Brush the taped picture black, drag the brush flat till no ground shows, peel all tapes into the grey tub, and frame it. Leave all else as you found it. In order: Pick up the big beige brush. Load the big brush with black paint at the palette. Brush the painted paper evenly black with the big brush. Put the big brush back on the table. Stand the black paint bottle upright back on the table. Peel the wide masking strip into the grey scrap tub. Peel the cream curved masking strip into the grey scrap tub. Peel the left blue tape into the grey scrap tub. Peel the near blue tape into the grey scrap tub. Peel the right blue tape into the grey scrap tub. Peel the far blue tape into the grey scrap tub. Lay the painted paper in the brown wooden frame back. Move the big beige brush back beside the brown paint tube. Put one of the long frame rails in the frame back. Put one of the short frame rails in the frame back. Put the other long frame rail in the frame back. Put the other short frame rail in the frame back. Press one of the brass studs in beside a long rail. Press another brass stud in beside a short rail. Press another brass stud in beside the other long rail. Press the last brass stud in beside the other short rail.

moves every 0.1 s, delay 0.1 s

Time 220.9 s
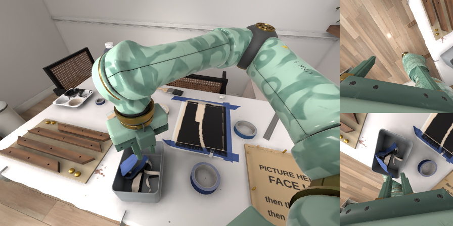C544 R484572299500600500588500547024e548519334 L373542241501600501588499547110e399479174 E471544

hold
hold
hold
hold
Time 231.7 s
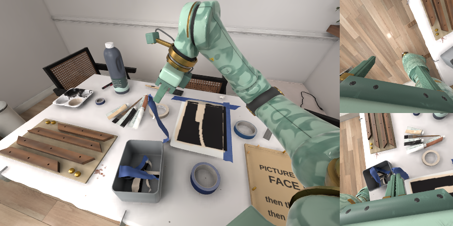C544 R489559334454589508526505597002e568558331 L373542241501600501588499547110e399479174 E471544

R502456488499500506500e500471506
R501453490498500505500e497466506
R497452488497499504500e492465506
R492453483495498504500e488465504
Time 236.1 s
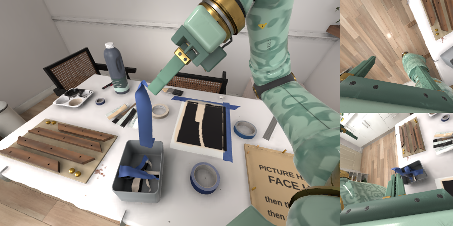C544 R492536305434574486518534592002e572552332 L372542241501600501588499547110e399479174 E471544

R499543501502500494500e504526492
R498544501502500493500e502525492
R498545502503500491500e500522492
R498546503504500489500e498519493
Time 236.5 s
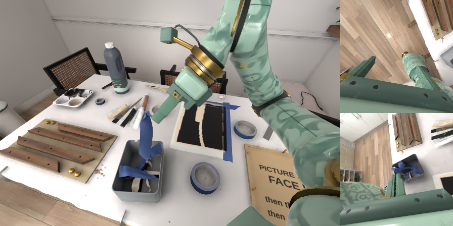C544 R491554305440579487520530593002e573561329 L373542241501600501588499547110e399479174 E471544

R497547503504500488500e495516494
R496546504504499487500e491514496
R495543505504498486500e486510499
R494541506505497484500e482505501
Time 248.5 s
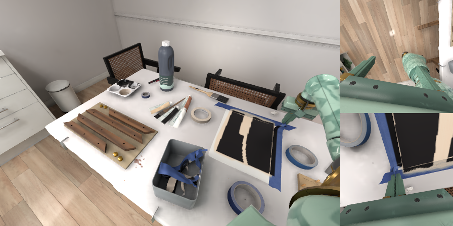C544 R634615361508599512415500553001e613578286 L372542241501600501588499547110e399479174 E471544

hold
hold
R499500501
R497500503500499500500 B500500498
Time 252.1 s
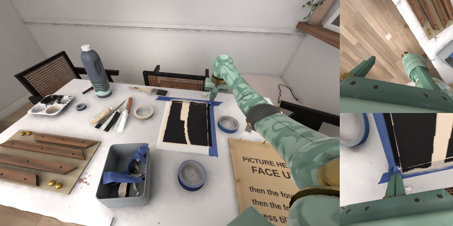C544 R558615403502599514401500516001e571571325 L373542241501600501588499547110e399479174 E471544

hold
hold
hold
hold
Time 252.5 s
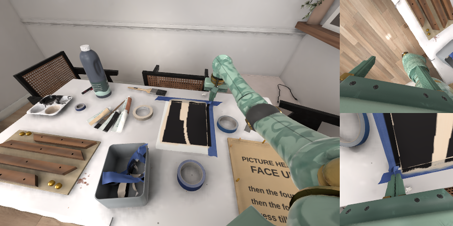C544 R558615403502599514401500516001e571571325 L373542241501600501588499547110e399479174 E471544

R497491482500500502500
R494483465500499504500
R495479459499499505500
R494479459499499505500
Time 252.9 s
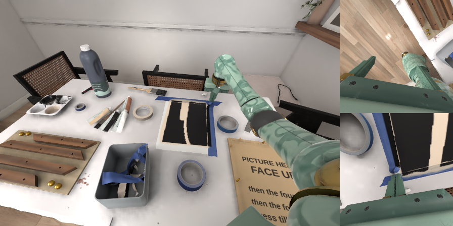C544 R556610393498599515401496515001e579577318 L373542241501600501588499547110e399479174 E471544

R493479460499499506500
R493478460498499507500
R493477461498499507500
R492476461498498508500
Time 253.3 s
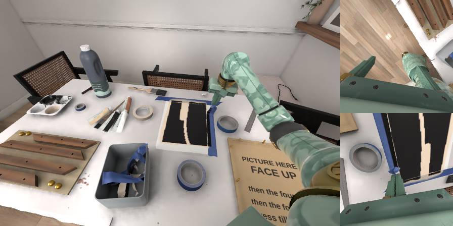C544 R553602378491599514402489514001e589578312 L373542241501600501588499547110e399479174 E471544

R491475461498498509500
R491474462498498509500
R491473463498498510500e522488487
R490472464499498510500e519490487
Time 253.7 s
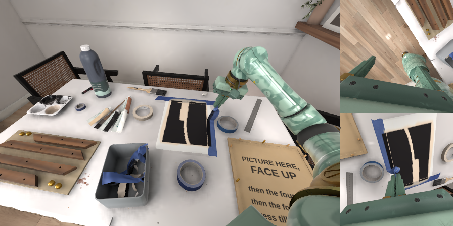C544 R549592362478597513403477512001e603572306 L373542241501600501588499547110e399479174 E471544

R489470465499498510500e516489489
R489469466498497510500e514489492
R489467467498497510500e511490494
R488465469499498510500
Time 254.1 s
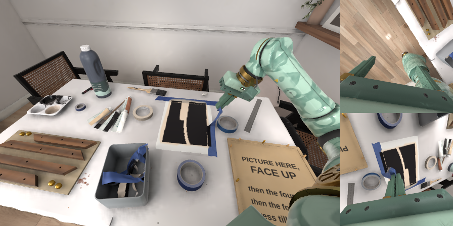C544 R544579346464593512408463510001e610568301 L373542241501600501588499547110e399479174 E471544

R486463471499498511500
R485463474499497511500
R484461478499497512500
R483459482499497513500
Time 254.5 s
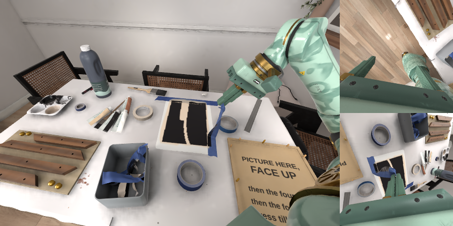C544 R538563334450586510414449507001e613563300 L373542241501600501588499547110e399479174 E471544

R482457487499497513500e497485512
R480456492499497513500e496482514
R480456497499497513500e497477512
R481457500499497512500e500472509
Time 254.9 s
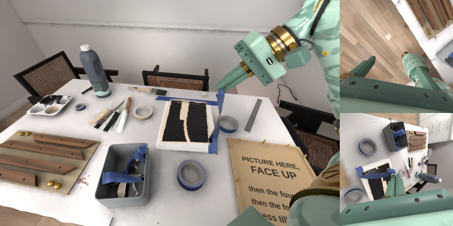C544 R530545328435575507425434505001e613555305 L373542241501600501588499547110e399479174 E471544

R485460500499498508500
R489464499499500505500e499470507
R490466498499500504500e485487518
R482466494498500504500e469494531
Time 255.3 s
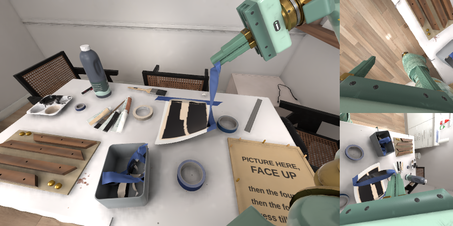C544 R523528328426567504433426504001e613540308 L373542241501600501588499547110e399479174 E471544

R471465488498500503500
R463469483498500503500
R458474480497500503500
R456479479497500504500
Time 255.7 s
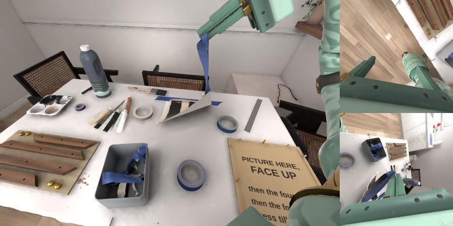C544 R511514324424564502436424507001e597535322 L373542241501600501588499547110e399479174 E471544

R455482479497501504500
R454485478496501504500
R453487478497500504500
R457492481497500504500
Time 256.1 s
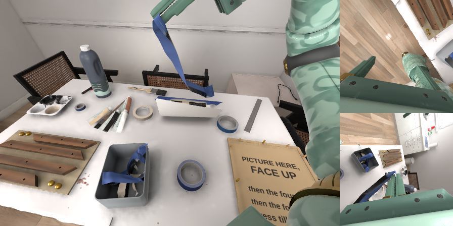C544 R488505314421561499439421512001e573525333 L373542241501600501588499547110e399479174 E471544

R463497483497500504500e463496506
R470499486498500503500e468499504
R474499489498500503500
R476499490498501503500
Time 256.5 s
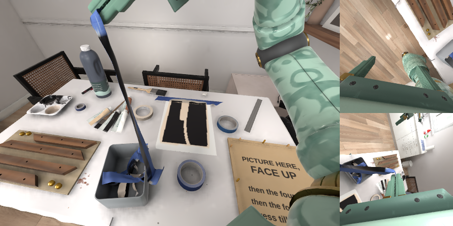C544 R474504307419558497442420514001e561524335 L373542241501600501588499547110e399479174 E471544

R478500490
R486499493499500502500
R495499497
hold
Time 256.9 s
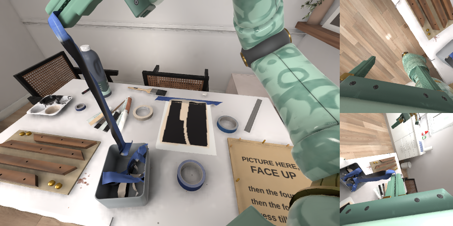C544 R464504304417556496444419516001e553523335 L373542241501600501588499547110e399479174 E471544

hold
hold
hold
hold
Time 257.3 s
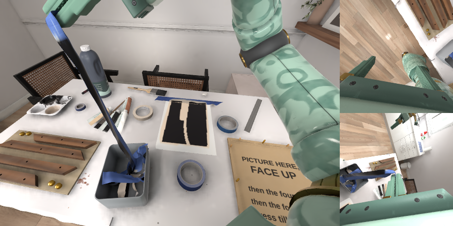C544 R464504304417555496445418517001e553523335 L373542241501600501588499547110e399479174 E471544

hold
hold
hold
hold
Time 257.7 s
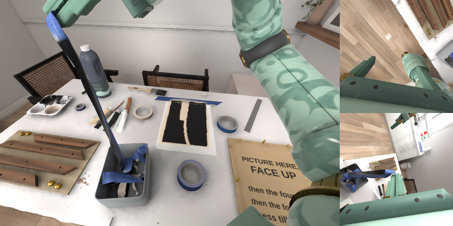C544 R464504304417555496445418517001e553524335 L373542241501600501588499547110e399479174 E471544

hold
hold
hold
hold
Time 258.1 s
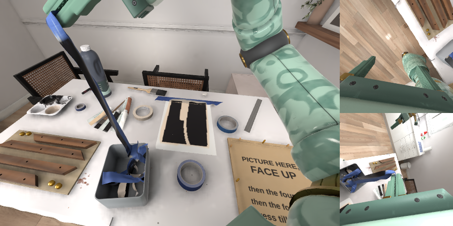C544 R464504304417555496445418517001e553524335 L373542241501600501588499547110e399479174 E471544

hold
hold
hold
hold
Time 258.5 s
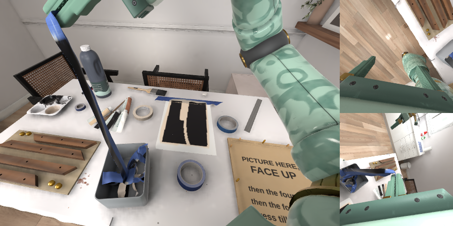C544 R464504304417555496445418517001e553524335 L373542241501600501588499547110e399479174 E471544

hold
hold
hold
hold
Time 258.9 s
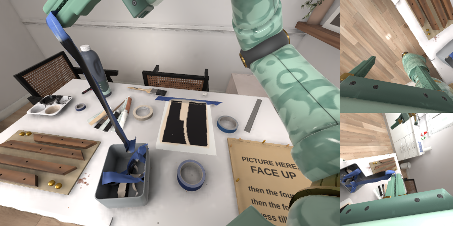C544 R464504304417555496445418517001e553524335 L373542241501600501588499547110e399479174 E471544

hold
hold
hold
hold
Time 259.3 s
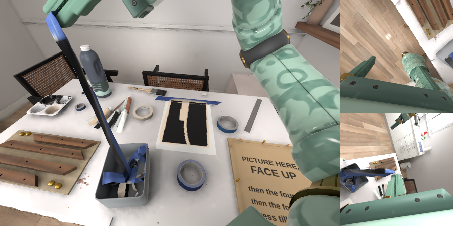C544 R464504304417555496445418517001e553524335 L373542241501600501588499547110e399479174 E471544

hold
hold
hold
hold
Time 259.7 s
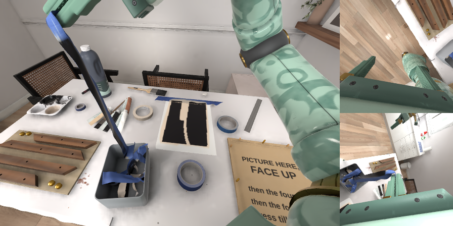C544 R464504304417555496445418517001e553524335 L373542241501600501588499547110e399479174 E471544

hold
hold
hold
hold
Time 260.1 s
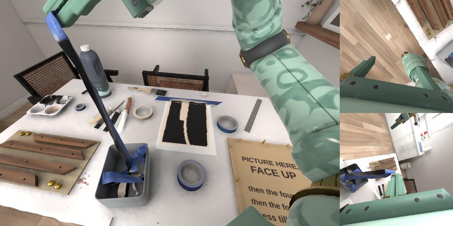C544 R464504304417555496445418517001e553524335 L373542241501600501588499547110e399479174 E471544

hold
hold
hold
hold
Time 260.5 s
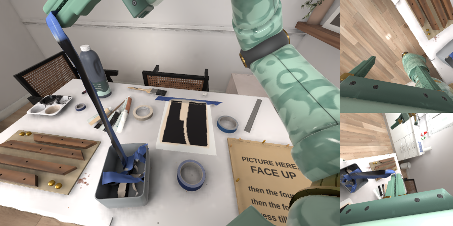C544 R464504304417555496445418517001e553524335 L373542241501600501588499547110e399479174 E471544

hold
hold
hold
hold
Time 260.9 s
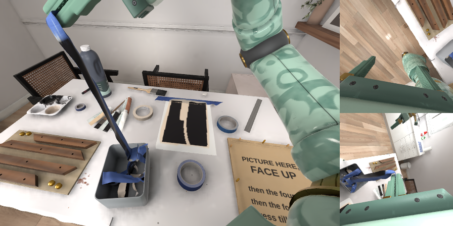C544 R464504304417555496445418517001e553524335 L373542241501600501588499547110e399479174 E471544

hold
hold
hold
hold
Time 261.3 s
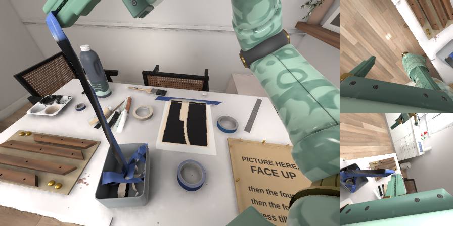C544 R464504304417555496445418517001e553524335 L373542241501600501588499547110e399479174 E471544

hold
hold
hold
hold
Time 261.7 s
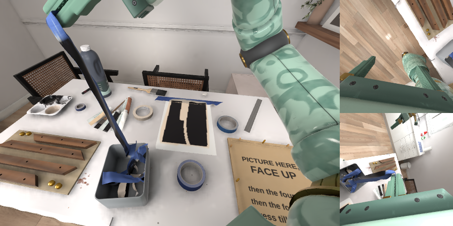C544 R464504304417555496445418517001e553524335 L373542241501600501588499547110e399479174 E471544

hold
hold
hold
hold
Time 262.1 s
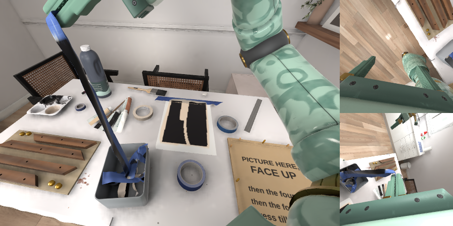C544 R464504304417555496445418517001e553524335 L373542241501600501588499547110e399479174 E471544

hold
hold
hold
hold
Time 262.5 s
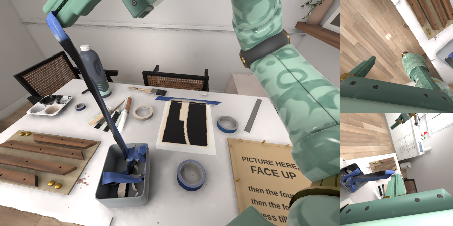C544 R464504304417555496445418517001e553524335 L373542241501600501588499547110e399479174 E471544

hold
hold
hold
hold
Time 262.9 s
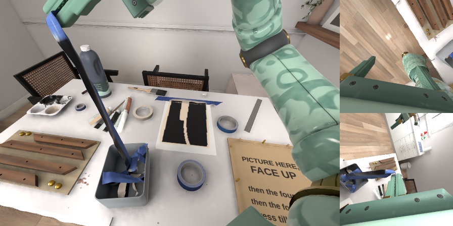C544 R464504304417555496445418517001e553524335 L373542241501600501588499547110e399479174 E471544

hold
hold
hold
hold
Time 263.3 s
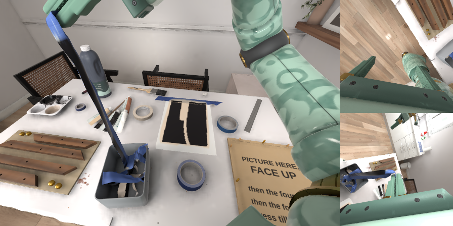C544 R464504304417555496445418517001e553524335 L373542241501600501588499547110e399479174 E471544

hold
hold
hold
hold
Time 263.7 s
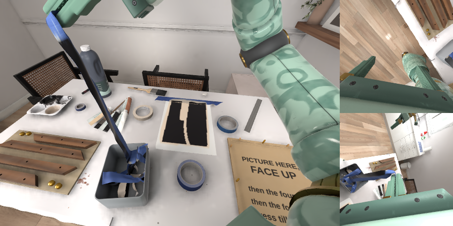C544 R464504304417555496445418517001e553524335 L373542241501600501588499547110e399479174 E471544

hold
hold
hold
hold
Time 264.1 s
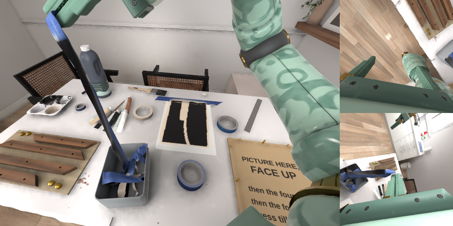C544 R464504304417555496445418517001e553524335 L373542241501600501588499547110e399479174 E471544

hold
hold
hold
hold
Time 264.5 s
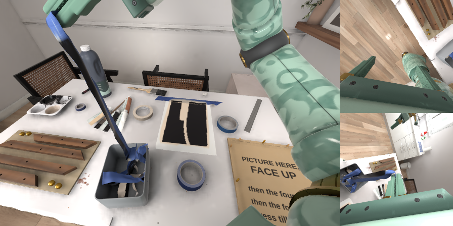C544 R464504304417555496445418517001e553524335 L373542241501600501588499547110e399479174 E471544

hold
hold
hold
hold
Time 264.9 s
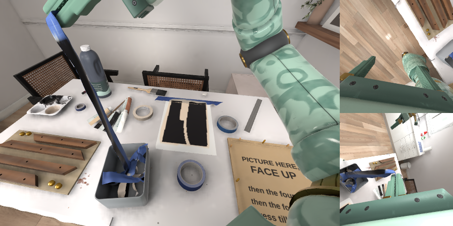C544 R464504304417555496445418517001e553524335 L373542241501600501588499547110e399479174 E471544

hold
hold
hold
hold
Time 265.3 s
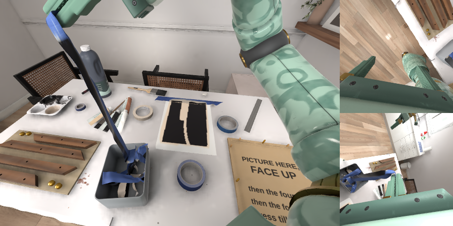C544 R464504304417555496445418517001e553524335 L373542241501600501588499547110e399479174 E471544

hold
hold
hold
hold
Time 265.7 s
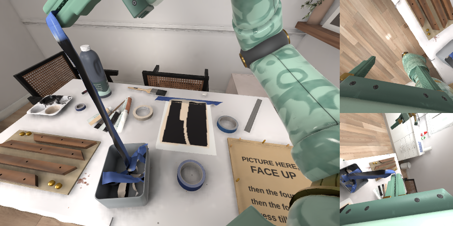C544 R464504304417555496445418517001e553524335 L373542241501600501588499547110e399479174 E471544

hold
hold
hold
hold
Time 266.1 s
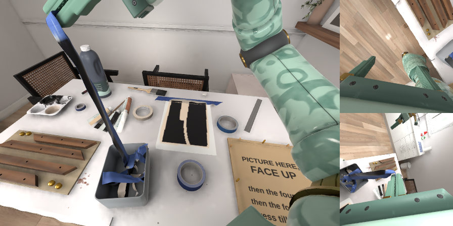C544 R464504304417555496445418517001e553524335 L373542241501600501588499547110e399479174 E471544

hold
hold
hold
hold
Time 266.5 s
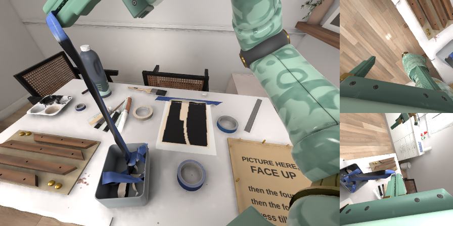C544 R464504304417555496445418517001e553524335 L373542241501600501588499547110e399479174 E471544

hold
hold
hold
hold
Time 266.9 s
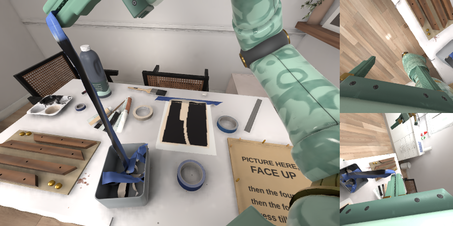C544 R464504304417555496445418517001e553524335 L373542241501600501588499547110e399479174 E471544

hold
hold
hold
hold
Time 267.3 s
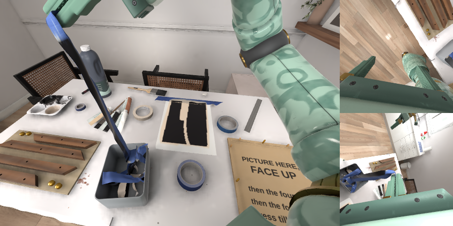C544 R464504304417555496445418517001e553524335 L373542241501600501588499547110e399479174 E471544

hold
hold
hold
hold
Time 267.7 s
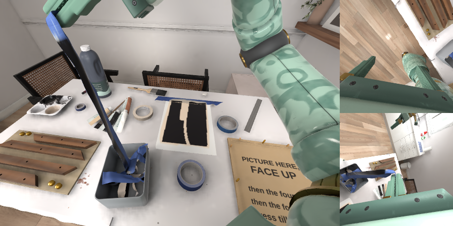C544 R464504304417555496445418517001e553524335 L373542241501600501588499547110e399479174 E471544

hold
hold
hold
hold
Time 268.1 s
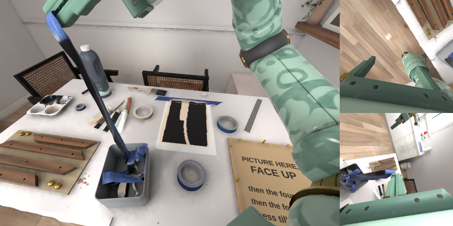C544 R464504304417555496445418517001e553524335 L373542241501600501588499547110e399479174 E471544

hold
hold
hold
hold
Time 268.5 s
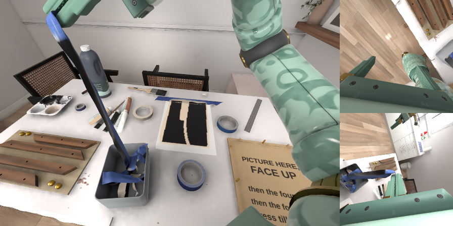C544 R464504304417555496445418517001e553524335 L373542241501600501588499547110e399479174 E471544

hold
hold
hold
hold
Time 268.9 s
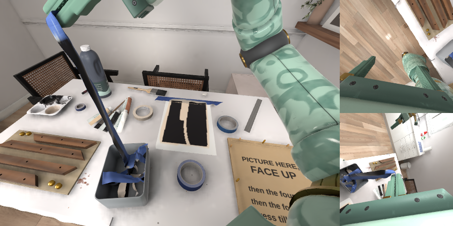C544 R464504304417555496445418517001e553524335 L373542241501600501588499547110e399479174 E471544

hold
hold
hold
hold
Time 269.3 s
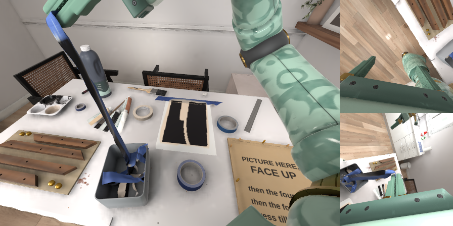C544 R464504304417555496445418517001e553524335 L373542241501600501588499547110e399479174 E471544

hold
hold
hold
hold
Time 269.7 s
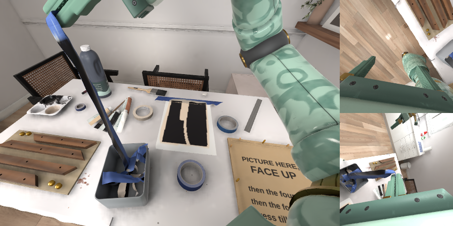C544 R464504304417555496445418517001e553524335 L373542241501600501588499547110e399479174 E471544

hold
hold
hold
hold
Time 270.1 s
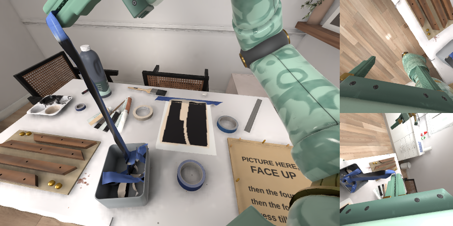C544 R464504304417555496445418517001e553524335 L373542241501600501588499547110e399479174 E471544

hold
hold
hold
hold
